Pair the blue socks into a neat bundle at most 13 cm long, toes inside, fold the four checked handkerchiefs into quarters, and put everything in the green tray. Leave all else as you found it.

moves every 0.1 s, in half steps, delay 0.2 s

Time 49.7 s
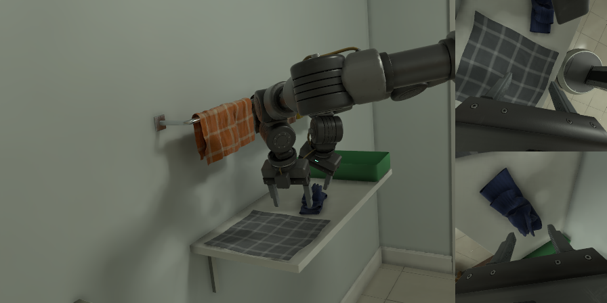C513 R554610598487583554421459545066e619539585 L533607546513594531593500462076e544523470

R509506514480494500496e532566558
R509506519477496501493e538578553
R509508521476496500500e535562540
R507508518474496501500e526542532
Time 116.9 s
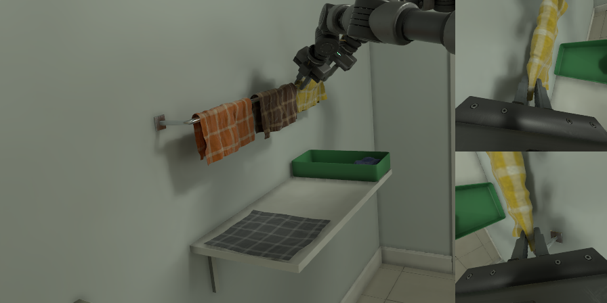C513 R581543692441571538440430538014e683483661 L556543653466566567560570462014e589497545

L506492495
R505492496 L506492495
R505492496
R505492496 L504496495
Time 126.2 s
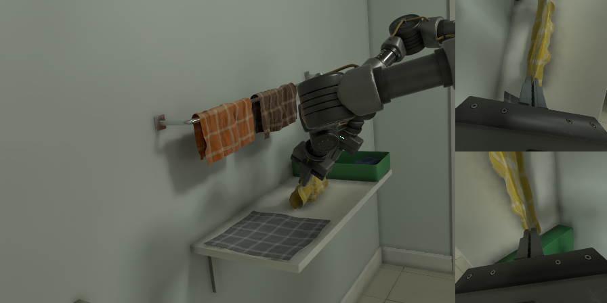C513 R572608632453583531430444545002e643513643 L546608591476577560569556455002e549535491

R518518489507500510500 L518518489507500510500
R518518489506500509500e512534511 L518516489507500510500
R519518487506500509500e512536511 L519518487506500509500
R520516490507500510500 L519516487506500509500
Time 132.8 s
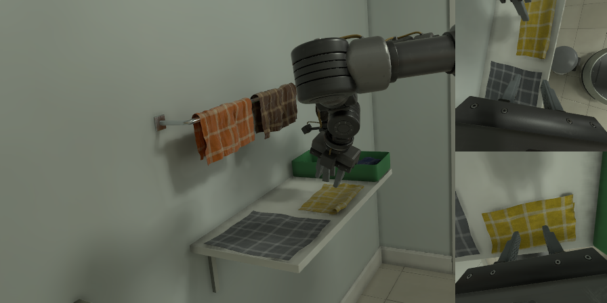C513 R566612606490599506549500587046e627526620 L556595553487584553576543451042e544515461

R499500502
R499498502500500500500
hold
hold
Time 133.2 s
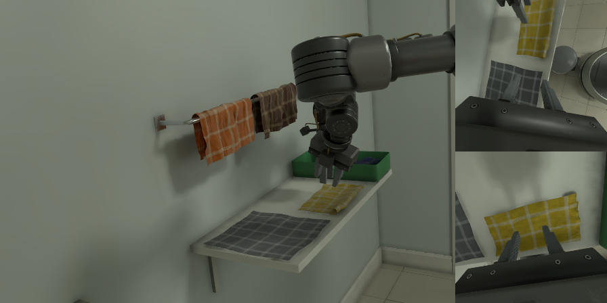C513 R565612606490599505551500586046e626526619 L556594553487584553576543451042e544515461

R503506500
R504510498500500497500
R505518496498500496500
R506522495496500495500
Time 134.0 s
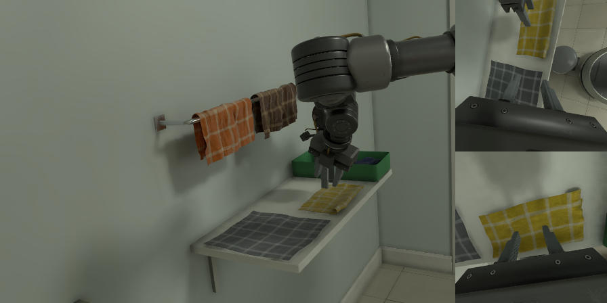C513 R566618605494600503550500586046e625530616 L556594553487584553576543451042e544515461

R506528495496498495500
R506522495498498496500
R505516496
R504510498500500497500
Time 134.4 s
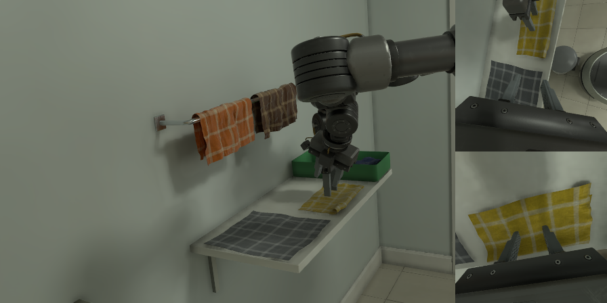C513 R567623604498600501550500587046e625533612 L556594553487584553576543451042e544515461

hold
hold
R500500500
hold
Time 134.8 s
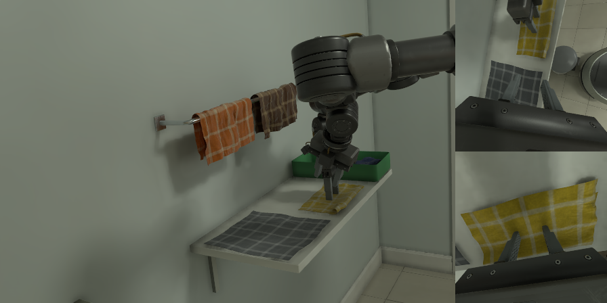C513 R568625604500600500550499587046e624534610 L556594553487584553576543451042e544515461

hold
R500500500
R500504500
R500506500
R500506500
R500506500
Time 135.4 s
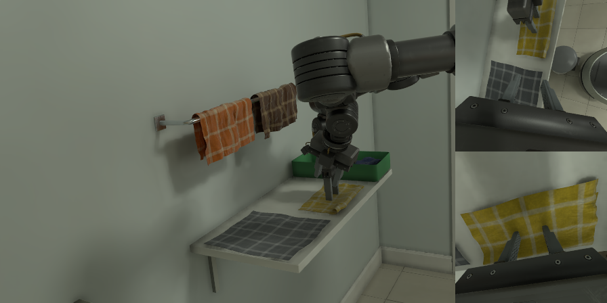C513 R568626604500600500550499587046e624535610 L556594553487584553576543451042e544515461

hold
R503506500
hold
R502506501500500500490
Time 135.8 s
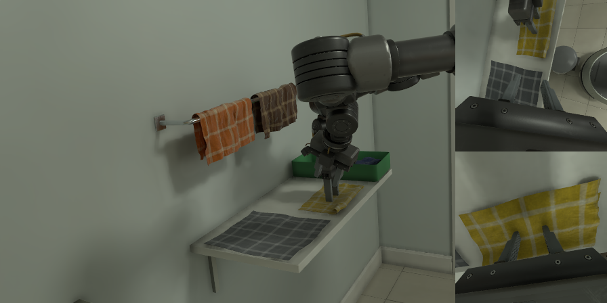C513 R568626604500600500550500587046e624535609 L556594553487584553576543451042e544515461

R502506501500500500490
R502506501500500500490
hold
hold
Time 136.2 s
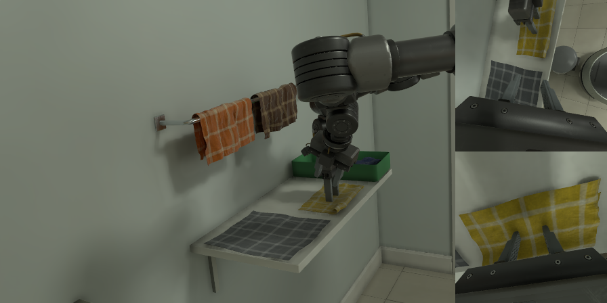C513 R568626604500600500550500587039e624535610 L556594553487584553576543451042e544515461

hold
R500506500500500500494
hold
R502506501500500500494
R503506500
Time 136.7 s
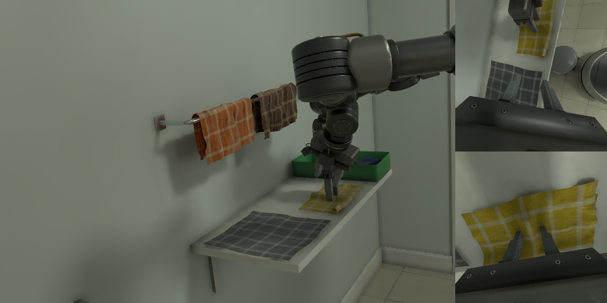C513 R568626604499600500550500587031e624535610 L556594553487584553576543451042e544515461

R502506501498500499490
hold
hold
hold
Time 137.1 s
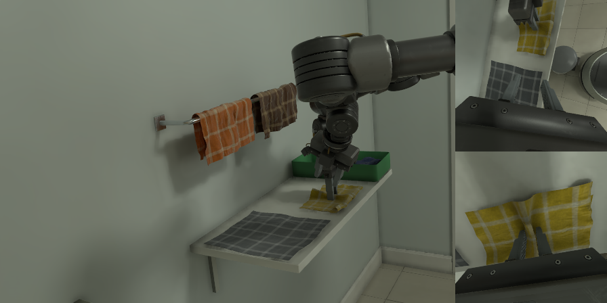C513 R568626604500600500550500587021e624535610 L556594553487584553576543451042e544515461

R500506500501500498494
hold
hold
hold
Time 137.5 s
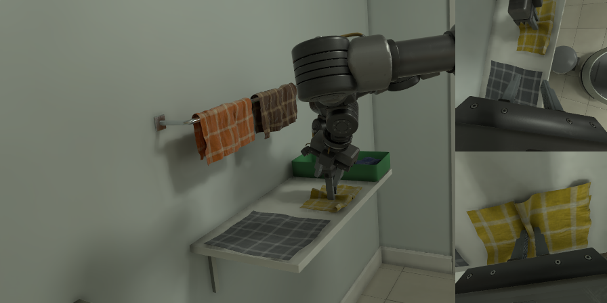C513 R568626604500600500550500587015e624535609 L556594553487584553576543451042e544515461

R502506501500500500494
hold
hold
hold
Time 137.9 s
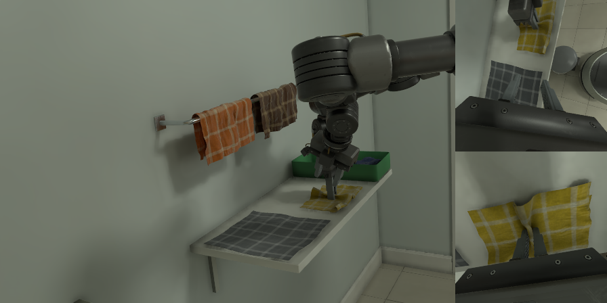C513 R568626604500600500550500587011e624535609 L556594553487584553576543451042e544515461

R502506501500500500495
R502506501500500500495
hold
hold
hold
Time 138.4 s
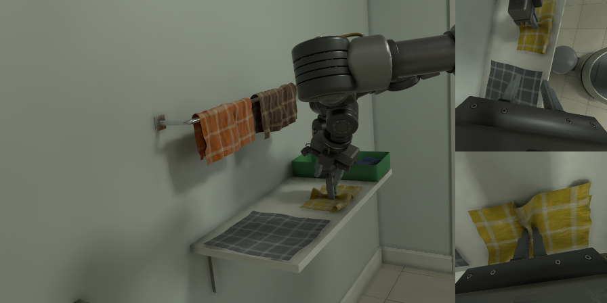C513 R568626604500600500550500587009e624535609 L556594553487584553576543451042e544515461

hold
R502496501
R502484501
R502468501
R502454501e497460520
R502446501e497446520
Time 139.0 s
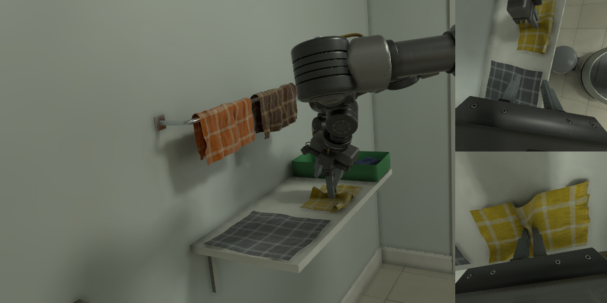C513 R568623604500600500550500587009e624533611 L556594553487584553576542451042e544515461

R500440503e500444517
R499436504502494501500e501442518
R501434506502488501500e504438518 L500500500
R503434510502484504500e510432524
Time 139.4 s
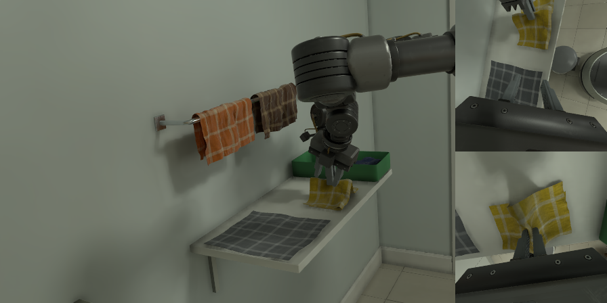C513 R568611604500600501548500588009e624522616 L556594553487584553576543451042e544515461

R504430515502484504500e512430524
R504434518503484502500
R504444518502482501500
R504454522503480502500
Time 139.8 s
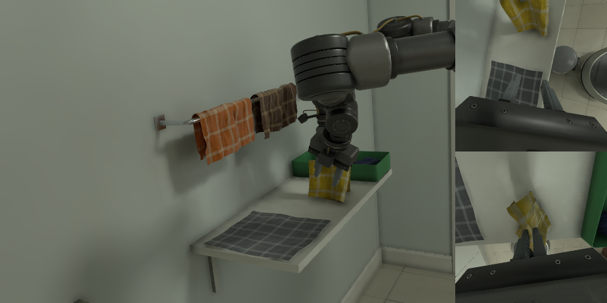C513 R569598607497600502538499592009e626509620 L556594553487584553576543451042e544515461

R505466524505478504500
R507474527508474503500
R508478530509472504500
R509480531511470505500
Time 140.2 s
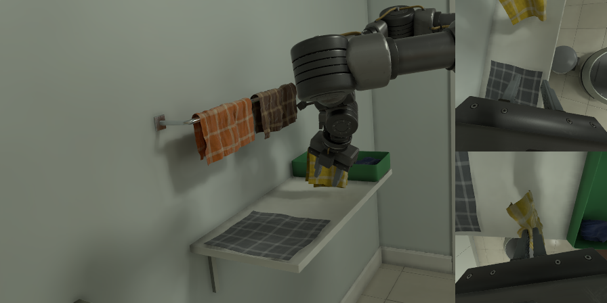C513 R570590612495600505523496597009e629502624 L556594553487584553576543451042e544515461

R510480534511470505500
R511482540511468505500
R511484540511468505500
R511486543511470505500e528476526
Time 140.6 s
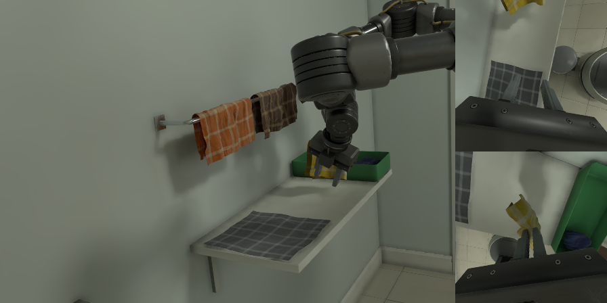C513 R572586619489599511502489599009e634498630 L556594553487584553576543451042e544515461

R513486544511470505500
R513486547511470505500
R512486548511468505500e533494536
R514492549512468504500e534496535
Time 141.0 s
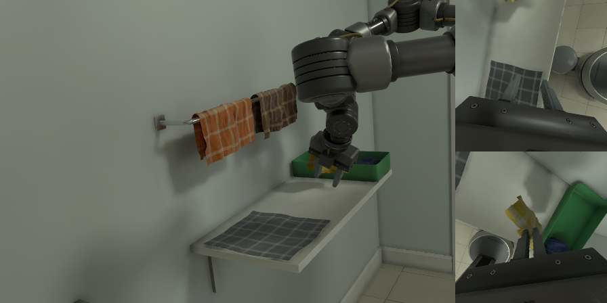C513 R574583628482597515481481596009e640493636 L556594553487584553576543451042e544515461

R512494548511470505500e535492533
R512494548511470505500
R512496548509470504500
R511496550510472503500
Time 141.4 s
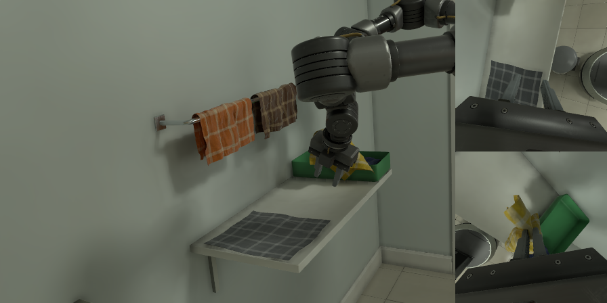C513 R576582638475595518461473588009e647492643 L556594553487584553576543451042e544515461

R511498553513474502500
R508500553513474502500
R508502557513476502500
R506502559513476502500
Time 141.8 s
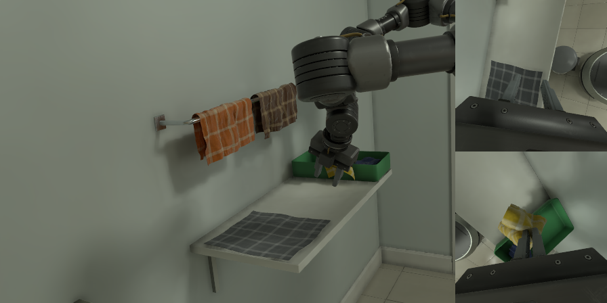C513 R578581649470593521445465576007e654492648 L556594553487584553576543451042e544515461

R507504562513476502500
R507504565513478502500e528520526
R506506564513478502500
R505508558512480501500
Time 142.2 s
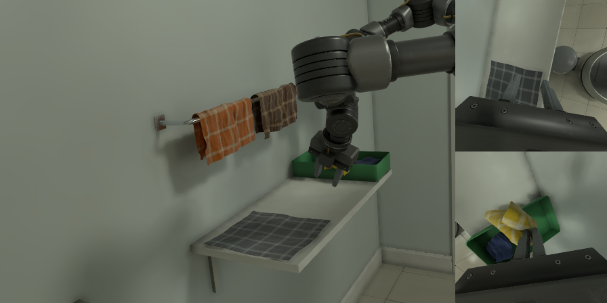C513 R580582661465591524434458562007e660494653 L556594553487584553576543451042e544515461

R504508552510482500500
R501504536507486500500e515520513
R502502524506492502500e513518512
R501502513504496501500e510512507
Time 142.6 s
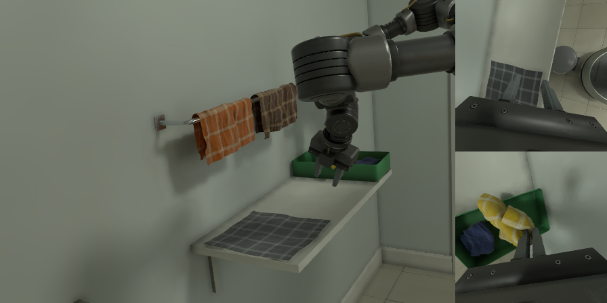C513 R580584672461589525427454550007e664497656 L556594553487584553576543451042e544515461

R501500506
R500498500500500500500
hold
hold
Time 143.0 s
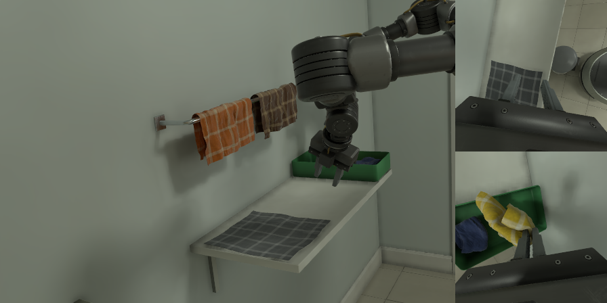C513 R580584673461588526426453548007e665499657 L556594553487584553576543451042e544515461

hold
hold
hold
hold
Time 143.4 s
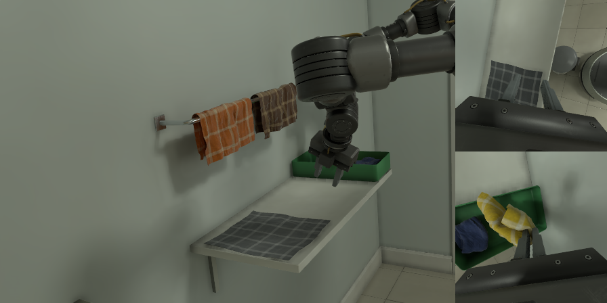C513 R580584673461588526426453548007e665498657 L556594553487584553576543451042e544515461

hold
hold
hold
hold
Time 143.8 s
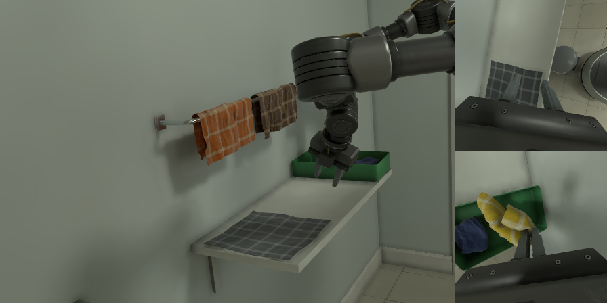C513 R580584673461588526426453548007e665498657 L556594553487584553576543451042e544515461

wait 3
R504492498498500499500
R508482496
R511468491498500499500
R514460488498500496500
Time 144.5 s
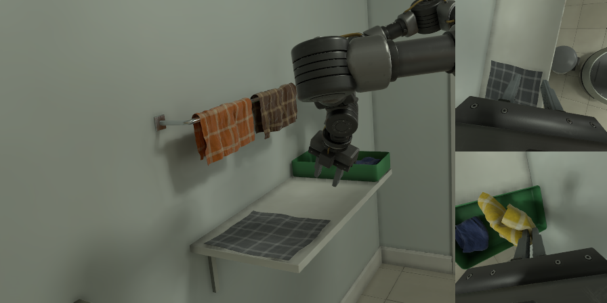C513 R581582673461589525426454548007e665497657 L556594553487584553576543451042e544515461

R515454486
R516452485498500496500
R516454485498500496500
R516456485496500495500
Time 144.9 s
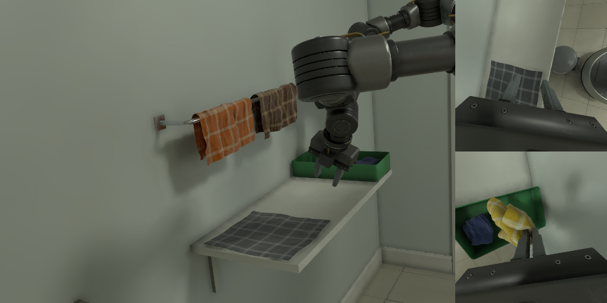C513 R584573670463590524425456548007e668492657 L556594553487584553576543451042e544515461

R515460483
R513462482496500495500e508470493
R510464480496500495500e501468488
R508466476495500494500
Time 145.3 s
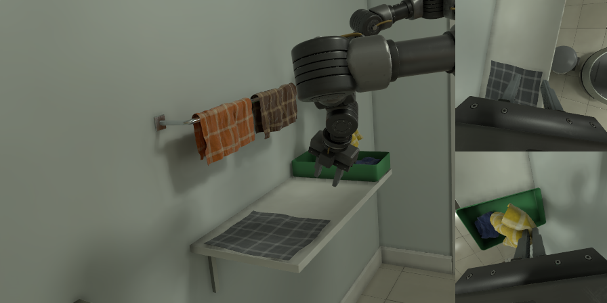C513 R587565667465591522423459549007e670486657 L556594553487584553576543451042e544515461

R503468465494500491500
R498468459494500491500
R491472451494500491500
R489474447494500491500
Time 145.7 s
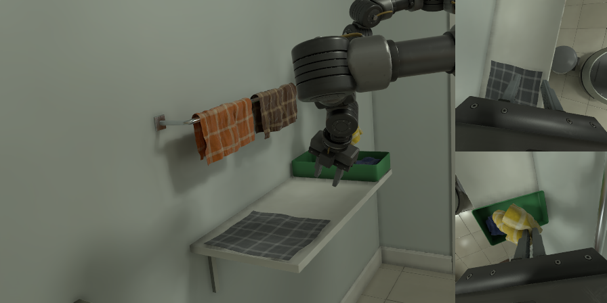C513 R588558661470594519421465551007e668480653 L556594553487584553576543451042e544515461

R486482448494500491500
R484488451494500491500
R480498456495500494500
R478504462496500495500
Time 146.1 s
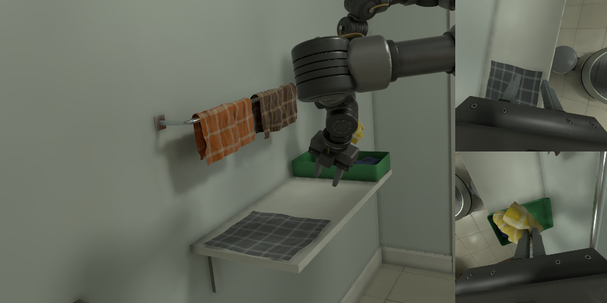C513 R586554651475596516420471552007e663477649 L556594553487584553576543451042e544515461

R478510462498500496500
R477514461498500496500
R477520461498500496500e464506474
R477524461498500496500e464508474
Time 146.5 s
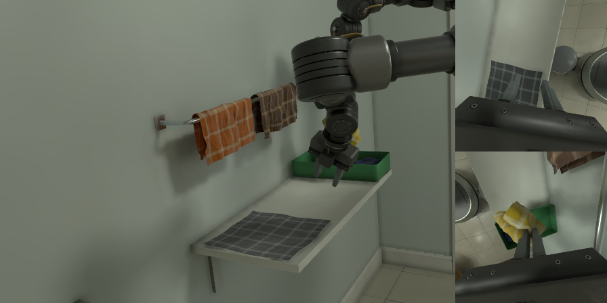C513 R581556642479597513419476553007e654478643 L556594553487584553576543451042e544515461

R479526465498500496500e469512478
R482526470
R488522479498500499500
R493516485498500499500
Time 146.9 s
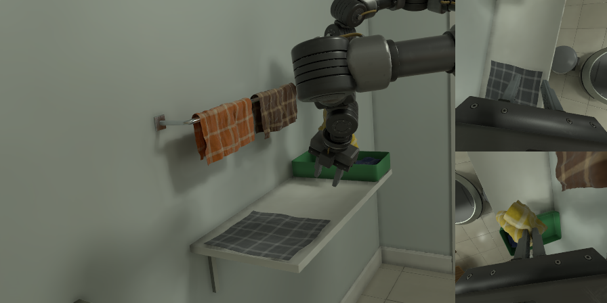C513 R576560635482598512418478553007e649479639 L556594553487584553576543451042e544515461

R498508493
hold
hold
hold
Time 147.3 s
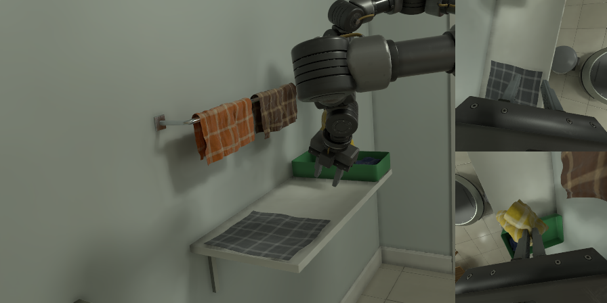C513 R575563633483598511418479553007e646482637 L556594553487584553576543451042e544515461

hold
hold
hold
hold
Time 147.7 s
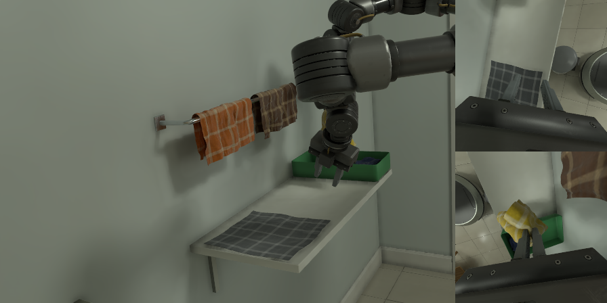C513 R575563633482598511418479553007e646482637 L556594553487584553576543451042e544515461

hold
hold
hold
hold
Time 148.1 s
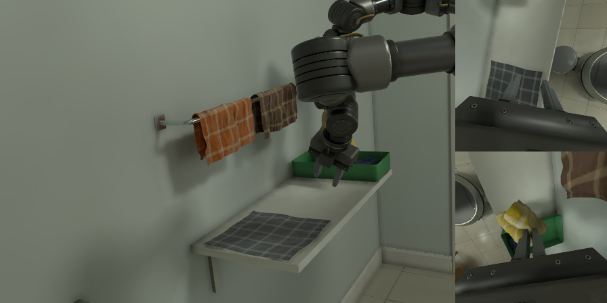C513 R575563633482598511418479553007e646482637 L556594553487584553576543451042e544515461

hold
hold
R500508497
R501520496
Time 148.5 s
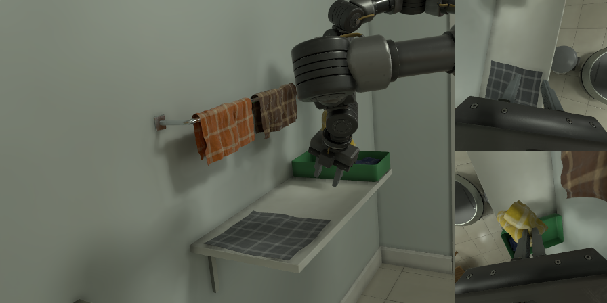C513 R575563633482598511418479553007e646482637 L556594553487584553576543451042e544515461

R499532494
R499540492
R495544489500498500500
R493546485500494500500
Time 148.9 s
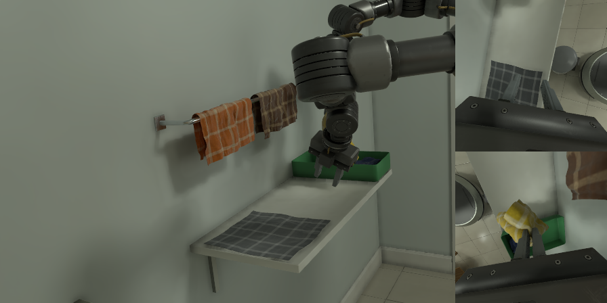C513 R575569632483598511418479553007e644485637 L556594553487584553576543451042e544515461

R492542484502486497500 L498500496
R490540480502476494500 L498500493
R486536478502470494500 L494500491
R485534477502470494500 L493500490
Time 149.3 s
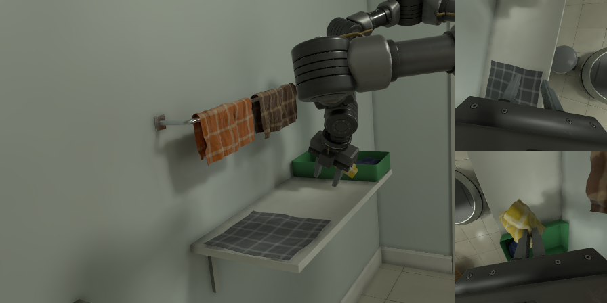C513 R573578629484598511413481545007e641491636 L556594552487584553576543451042e544515460

R485534477502478497500 L493498490
R482536474501488498500 L495498489
R481538471e472518470 L494500491
R481538471e472522470 L494500491
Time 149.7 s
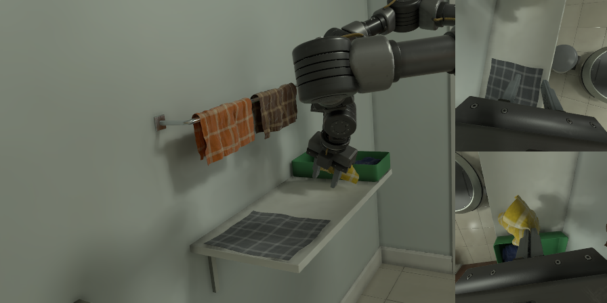C513 R570584624485598509406483530002e637494633 L555594550487584553576543451042e544516458

R480538470 L494500491
R478540469 L495500489
R478540469 L494500491
R478538469 L494500491
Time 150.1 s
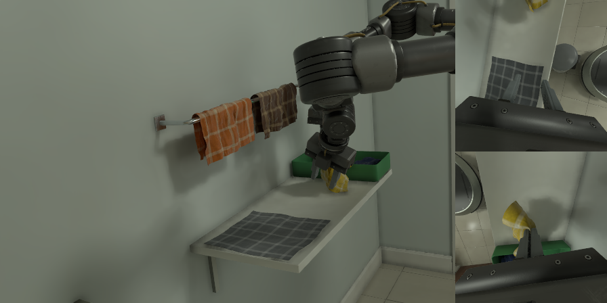C513 R565593617485599509406483530002e630500625 L553594548487584553576543451042e545516455

R478538469 L494500491
R479538467502502501500 L496500492
R478536466500504503500 L496498492
R476534465500506503500 L496498492
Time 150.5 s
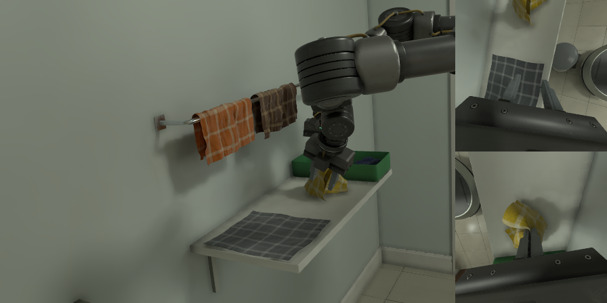C513 R561601611485598509406483530002e626508618 L552594546487584553576543451042e545516453

R476534465500506503500 L496500492
R476532465500506503500 L495500494
R476534465500506503500 L495500494
R476534468500506503500 L496500495
